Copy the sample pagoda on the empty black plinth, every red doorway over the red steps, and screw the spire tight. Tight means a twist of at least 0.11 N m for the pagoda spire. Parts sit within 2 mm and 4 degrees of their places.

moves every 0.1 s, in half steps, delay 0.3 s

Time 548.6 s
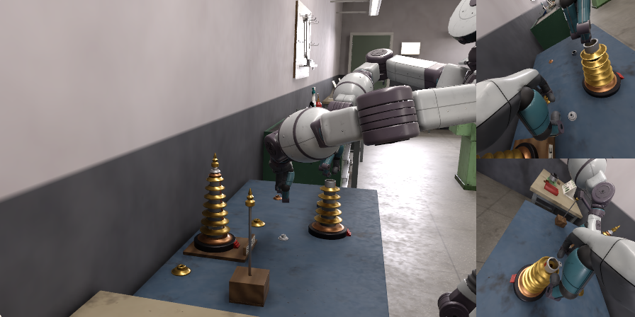C512 R586594641498600497447496415026t524526633i525590635m509554591e663498752 L538614616501600502501502400014t524466633i526417635m509446593e577529493

R547472616 L451558600e477548614
R547470616 L455556590500500502500e486548608
R547470616 L465548570e493542586
R548470618 L476542549e497534560
R548468618 L487528524e499520533
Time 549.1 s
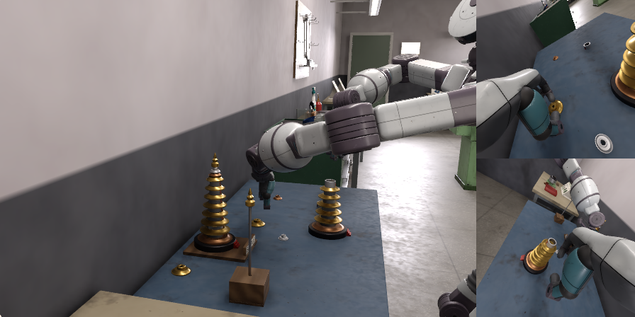C512 R598586670497600497447496416026t524526633i525590635m509554592e700505764 L525629643501600503499503400014t524466633i526417635m509446593e570541524

R547470614 L494516508
R543474605
R536480592
R524486566
R513492540 L498502500
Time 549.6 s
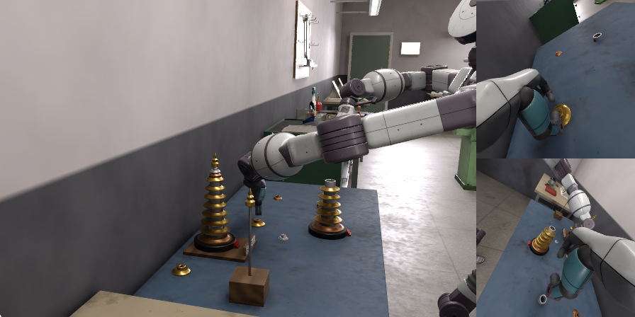C512 R611578700497600496447495415026t524526633i525590635m509554592e730516764 L520637652501600503500503400014t524466633i526417635m509446593e570547532

R505496519
hold
R500500500
hold
hold
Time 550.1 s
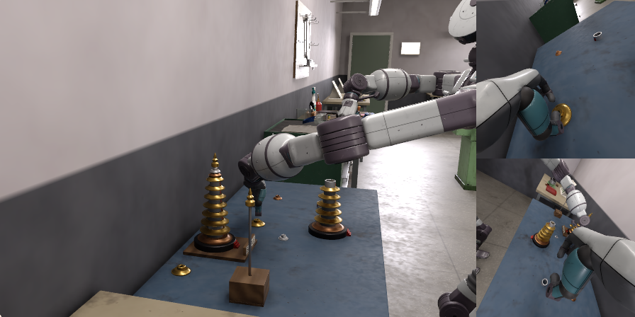C512 R616575713498600496447496415026t524526633i525590635m509554592e736519763 L520637652500600503500503400014t524466633i526417635m509446593e570547532

L500502500
L498508500
L498516500
L498520500
L499522502
L499522502
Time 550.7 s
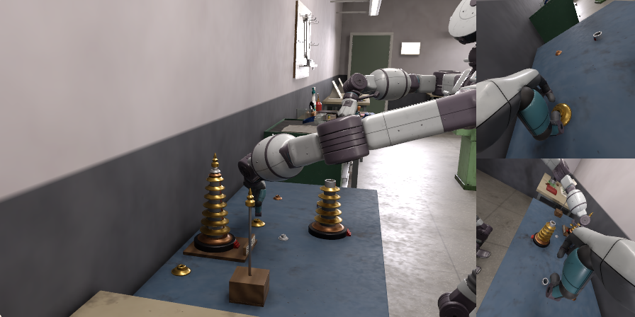C512 R616575713498600497447497415026t524526633i525590635m509554592e736519763 L520638652500600503500503400014t524466633i526417635m509446593e570548533

L500522502
L500518500
L500514500
L500514498
L500510500
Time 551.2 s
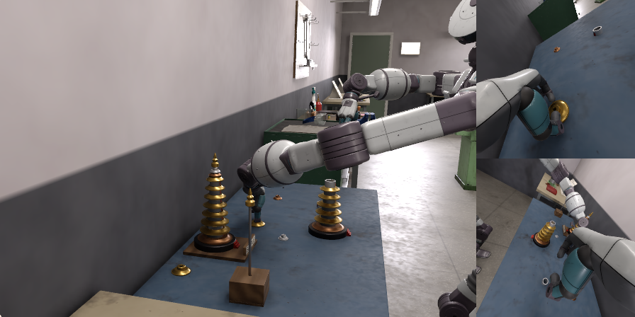C512 R616575713498600497447497415026t524526633i525590635m509554592e736519763 L520644653500600503500503400014t524466633i526417635m509446593e571551534

L500506500
L500506500
hold
hold
L500498498t500497501i500503501e498492499
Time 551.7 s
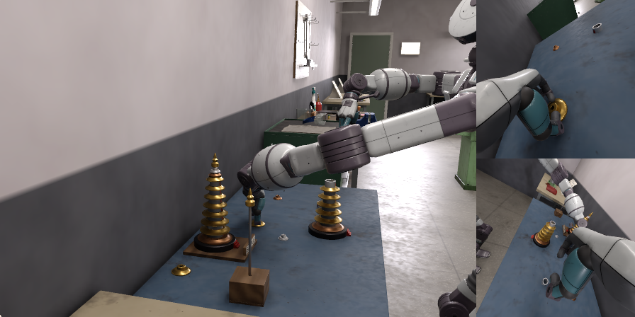C512 R616575713498600497447497415026t524526633i525590635m509554592e736519763 L520646653500600503500503400014t524466633i526418635m509446593e571553535

L500492498t500495501i500504501e497488497
Lt500496500i501505500e499492496
Lt500497500i501506500
Lt500501500i501505500
Lt500498498i500505497m500500498
Lt501490495i502510494m500501496
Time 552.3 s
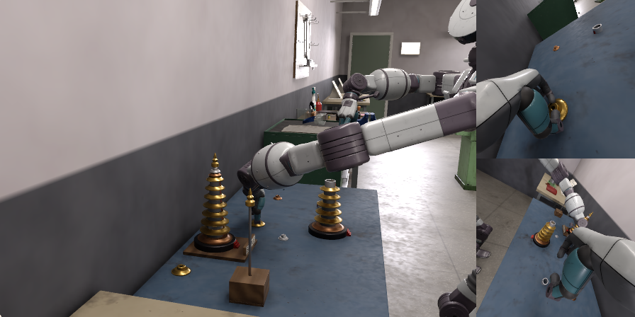C512 R616575713498600497447497415026t524526633i525590635m509554592e736519763 L520645652500600503500503400008t524462634i526422636m509446593e571552535

Lt502484492i503514491
Li503514492m500500496
Lt502482492i503516492m500500496
Lm500500496
Lm500500496
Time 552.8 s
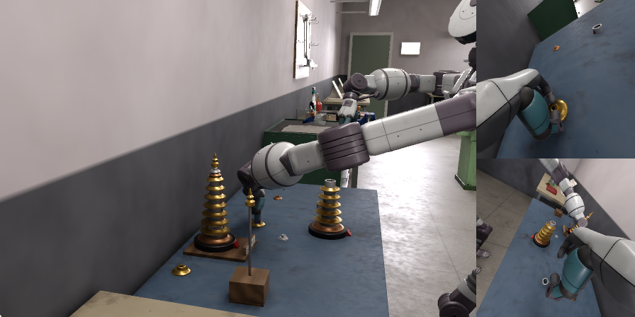C512 R616575713498600497447497415026t524526633i525590635m509554592e736519763 L520645652500600503500503400008t524463633i527423635m509447589e571552535

L500498500m500500496
L500494500
L500486500m500500496
L504472499
L511460495
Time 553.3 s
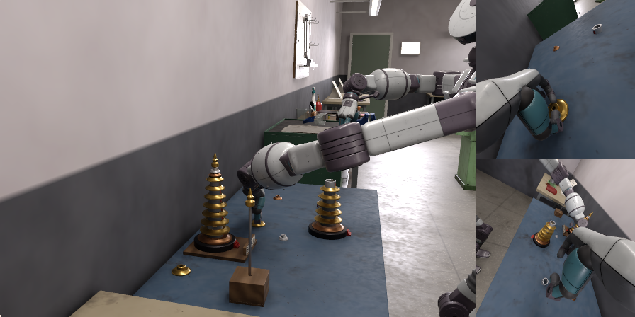C512 R616575713498600497447497415026t524526633i525590635m509554592e736519763 L520645652500600503500503400007t524463634i529424636m509446582e571552535

L526444488500496500500m500498499e491452463
L545434479500494500500e492434446
L561424471500492500500e495420433
L576424464500490500500e500416430
L582422463500488498500e505412431
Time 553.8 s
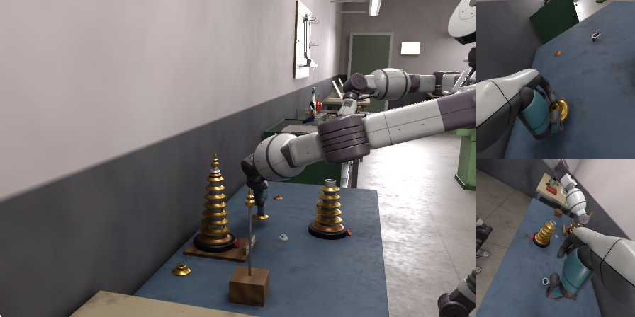C512 R616575713498600497447496415026t524526633i525590635m509554592e736519763 L525633650500600503502503400008t524463634i529424636m509445579e569542527

L584420462500488498500e509412434
L586422462500490498500e513420440
L584420462500490498500e519428438
L584422462500488498500e521440442
L584422462500488498500e525450439
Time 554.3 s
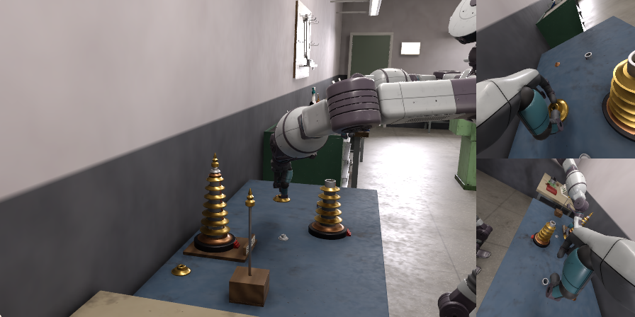C512 R616575713498600497447496415026t524526633i525590635m509554592e736519763 L546613640499600504512504401008t524463634i529424636m509444579e571519509

L584426462500490498500e526460443
L576430466500490498500t503483492e525466449
L561448471498492499500e520476461
L545466479498494499500e514486472
L526486490e507494486
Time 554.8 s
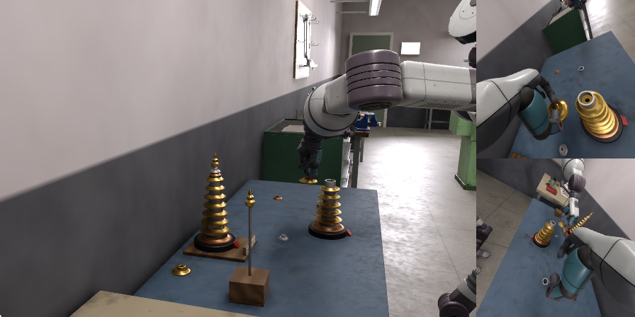C512 R616575713498600497447496415026t524526633i525590635m509554592e736519763 L568593630498600504522504403008t525463634i529424636m509444579e577506493

L510496498e501498498
L502504500500500498500
hold
hold
hold
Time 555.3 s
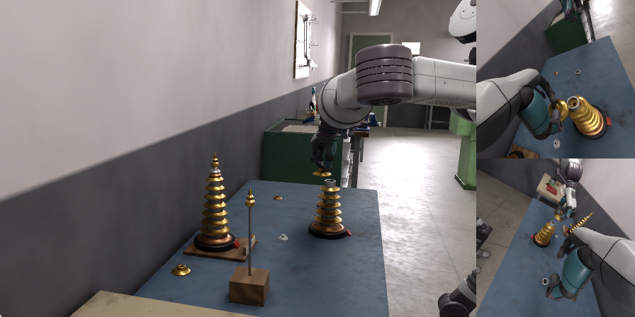C512 R616575713498600497447497415026t524526633i525590635m509554592e736518763 L575589628499600503525503403008t525463634i529424636m509444579e579505490

hold
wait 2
L505500503
L512502507
L520506514
L527508520
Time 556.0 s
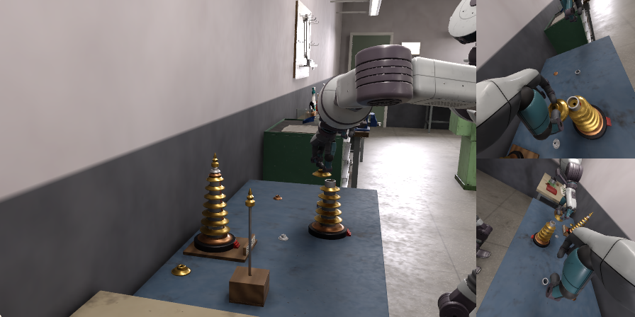C512 R616575713498600497447497415026t524526633i525590635m509554592e736519763 L574590628499600503525503403008t525463634i529424636m509444579e579505490

L532510523t504483492
L530512522e488508527
L522512517
L515512511
L507514504
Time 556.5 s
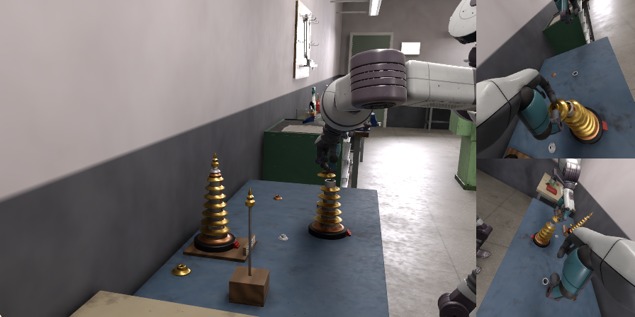C512 R616575713498600497447497415026t524526633i525590635m509554592e736519763 L581592632499600503525503403008t526463634i529424636m509444579e576508495

L504516501
L502516500
L500514500
L500510500
L500506500
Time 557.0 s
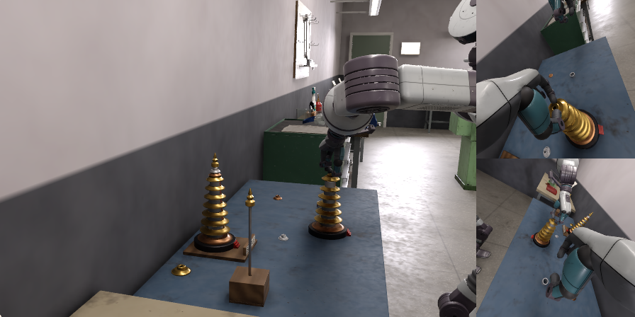C512 R616575713498600497447497415026t524526633i525590635m509554592e736519763 L584596634499600503525503403008t527463634i529424636m509444579e575511497

hold
hold
hold
R496488501500494500500i500499500 Lt500491497i500509496
R492472500500484500500t500503500i500497499m500500499 Lt500499500i500501500
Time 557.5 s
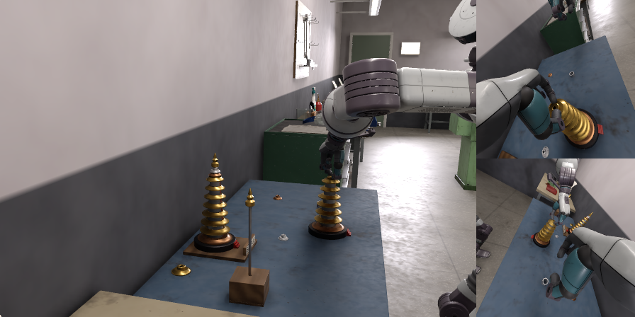C512 R616575713498600497447497415026t524526633i525590635m509554592e736519763 L584597634499600503525503403008t527463634i529424636m509444579e575512497

R485446497500470500500t500501500i500499500m500500501 Lt500501500i500499500
R474426496500460500500t500501500i500499500m500500501
R457422491500448500500e400440505 Lt500502500i500498500
R440432487500440498500e370424499 Lt500502500i500498500
R429468486501438498500e355430493 Lt500506500i500494500m500500501
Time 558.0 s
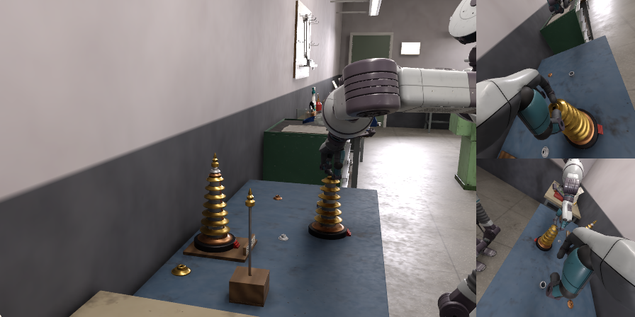C512 R613564713498600497464496407024t524527633i525589635m509554593e728514765 L584598634499600503525503403009t527463634i529423636m509444579e575512497

R429512486501438498500e357454486 Lt499504500i499494500m500501506
R444554488500438498500e370472481 L498492500t498503500i499495500m500502509
R463588492500438498500 L500486502t497499500i497498499m500501509
R481610496502438500500 L502474500i498500499m500500507
R489616498502438501500e411522480 L501462494e507468488
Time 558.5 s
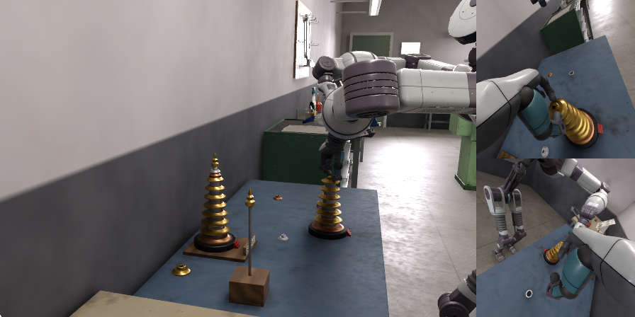C512 R597561709501600496519496402024t524527633i525588635m509554593e694500762 L583598634499600503525503403017t526468634i528416636m509446585e575512497

R493620497502438501500e415524477 L498458474500502500500m500500503
R493620497502438500500e414528473 L493456450500506500500
R495622495502438500500e415538470 L488464421500512500500
R493618496502438501500e423534469 L482466397500514500500
R495622497502438501500e424540466 L483472381500516498500
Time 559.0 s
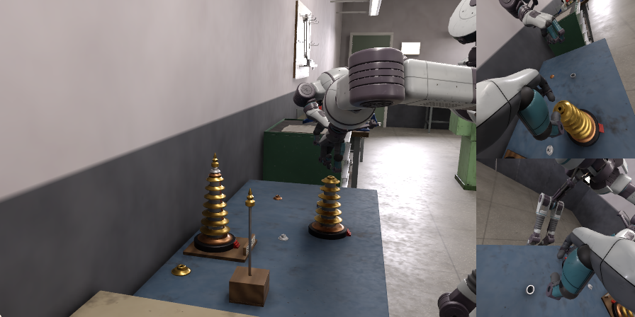C512 R594592709503600497570495428024t524527633i525588635m509554593e670506757 L583589629499600503523503403016t524467634i526416635m509446592e579505491

R495620497502438501500e430544465 L483472375500518498500
R493616497502440501500e434546464 L481474373500518498500
R494608499502446501500e442540464 L481474373498518499500
R496592501502460501500e456536471 L481476373497518497500
R496564499502474501500e470526478 L479470375497518497500
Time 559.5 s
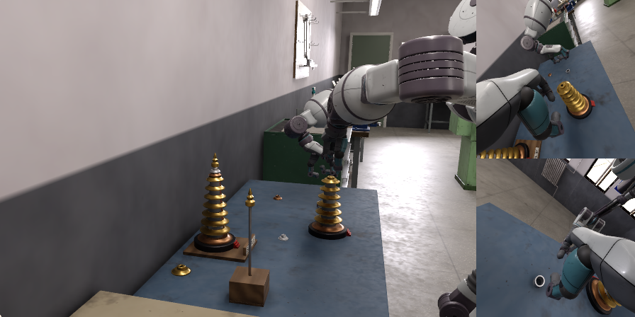C512 R592623708504600498597496477023t524527633i525588635m509554593e650518748 L578580599498600504509504400016t524467634i526416635m509446593e600503461

R500542500502486501500e483518488 L483474375497518497500
R500522502 L481474375498516499500
L484478385498516499500
R500500500500500502500 L483480401498514499500
L488486431498510499500
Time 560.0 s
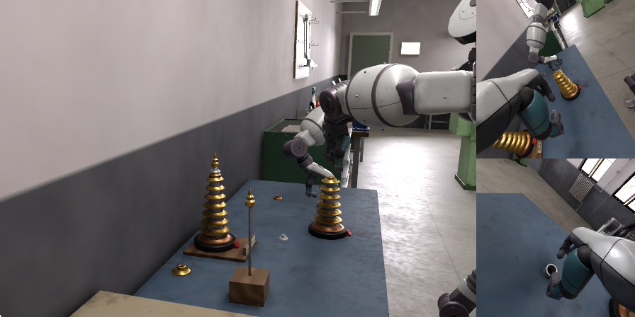C512 R591639708504600500600495499024t524527633i525588635m509554593e643524743 L574574569500600504494504400016t524467634i526416635m509446593e620509444

L492492459498506499500
L495498481
hold
hold
hold
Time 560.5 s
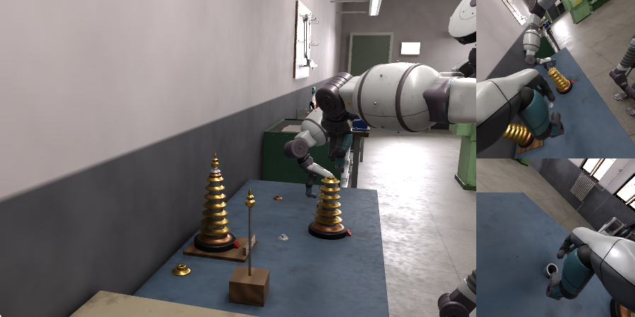C512 R591640708504600500600496499024t524527633i525588635m509554593e643524743 L571570549500600504485504401016t524467634i526416635m509446593e634514435

R500500500500506500500
R500500500500514500500
R500498500500528500500
R500498500500540500500
R500498502500552500500e526506516
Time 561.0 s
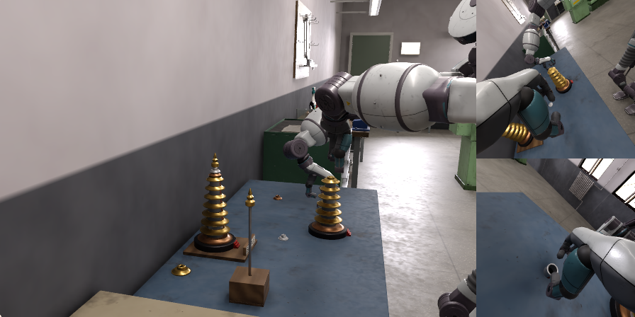C512 R591640708504600500600496494024t524527633i525588635m509554593e644525743 L571570549500600503485503401016t524467634i526416635m509446593e634514435

R500496502500558500500
R499494502498562500500e538502524
R500496502498562500500
R500494502498562500500
R500494500499562502500e554500529
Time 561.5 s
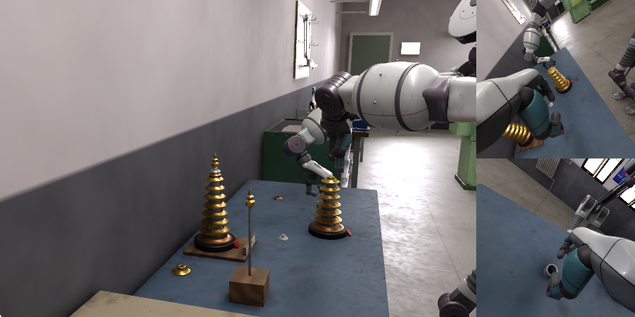C512 R591639708504600499586496450024t524527633i525588635m509554593e651527748 L571570549500600503485503401016t524467634i526416635m509446593e634514435

R502496501500562502500
R500494502500562500500
R502498500498562500500e560500527
R500496500499562502500
R500494500499562502500
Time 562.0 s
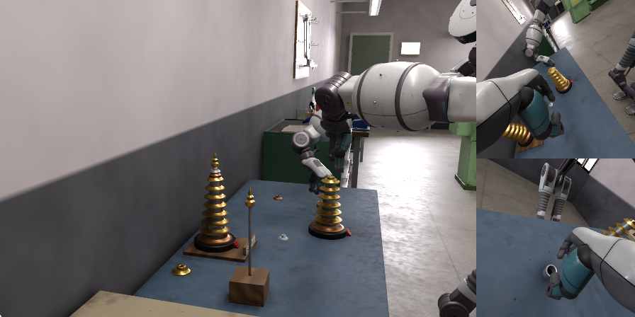C512 R591637708503600498546497411024t524527633i525588635m509554593e664527755 L571570549500600503485503401016t524467634i526416635m509446593e634514435

R500494502499562502500e567492523
R500496502499562502500
R500496502499560502500
R500502502499558502500e557490516
R498504500501552504500
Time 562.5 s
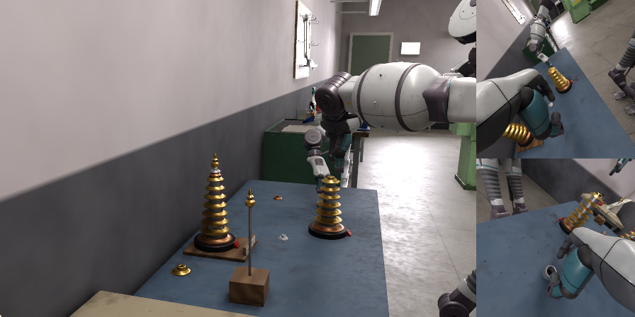C512 R590636708501600497490497400024t524527633i525588635m509554593e680525761 L571570549500600504485504401016t524467634i526416635m509446593e634514435

R498510500500540502500
R500514500499526502500
R500516500499514502500
R500512500
hold
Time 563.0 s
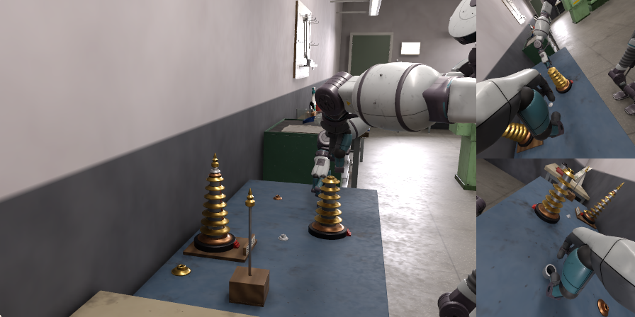C512 R590638709500600497453497412024t524527633i525588635m509554593e689524763 L571570549500600503485503401016t524467634i526416635m509446593e634514435

hold
hold
R501504498
R500510498
R498518500 L500500500
R498524500
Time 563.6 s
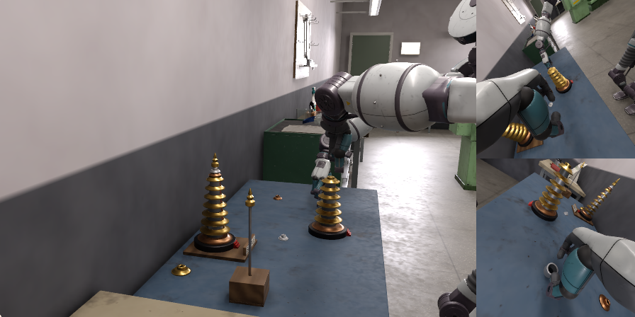C512 R590640709498600497449496414024t524527633i525588635m509554593e690525763 L571570549500600503485503401016t524467634i526416635m509446593e634514435

R500528500e483504496
R500528500e485506495
R498522500e489510496
R500518500e493512497
R500512500
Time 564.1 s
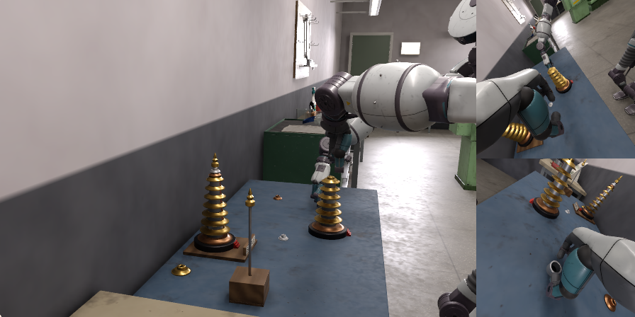C512 R590645708498600496449496414024t524527633i525588635m509554593e687527762 L571570549500600503485503401016t524467634i526416635m509446593e634514435

R500506500
hold
hold
hold
Rt500503500i500497500
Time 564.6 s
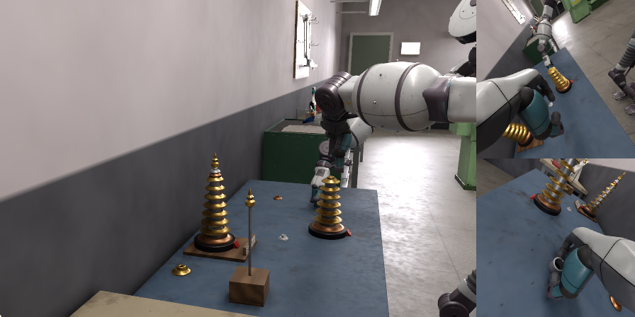C512 R590649708498600496449496414024t524527633i525588635m509554593e686529762 L571570549500600503485503401016t524467634i526416635m509446593e634514435

Rt500505500i500495500
hold
Ri500495500
Rt500502500i500495500
Rt500498500i500499500m500500499
Rt501501499i501498498m500500497
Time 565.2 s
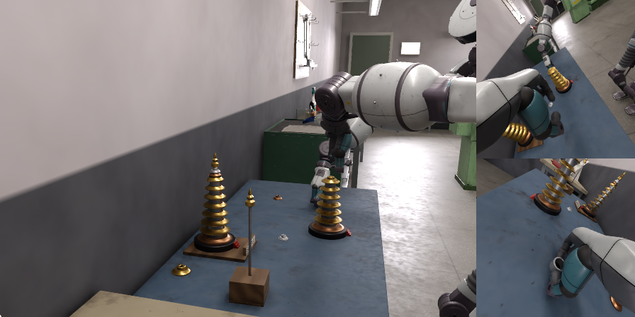C512 R590649708498600497449496414018t524531633i525584635m509554593e686528762 L571570549500600503485503401016t524467634i526416635m509446593e634514435

Rt501505498i501495497m500499496
Rm500500496
Rt500506499i500494499m500500496
Ri501493499m500500496
Rt500506498m500500496
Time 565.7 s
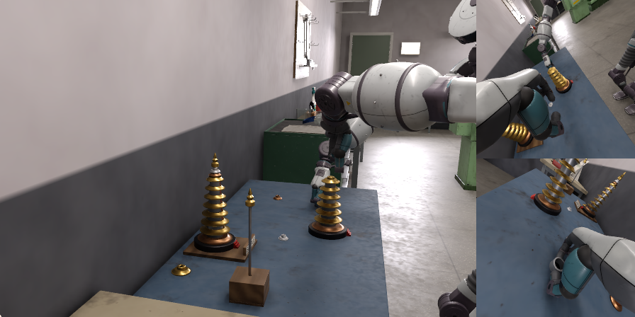C512 R590649708498600497449496414016t524532633i526582634m509554590e686528762 L571570549500600503485503401016t524467634i526416635m509446593e634514435

Rm500500496
R500498500
R500492500i501493497m500500496
R500480498502498500500
R499466494502496500500
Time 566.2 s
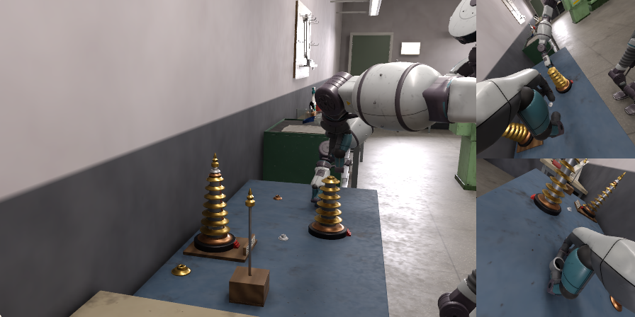C512 R590649708498600497449496414014t524533633i526582635m509554584e686528762 L571570549500600503485503401016t524467634i526416635m509446593e634514435

R496448482500490500500m500501498
R495430468500480500500e496472501
R492418455500470500500e483466498
R488408439500462498500e468466493
R486402429500456498500e454468488
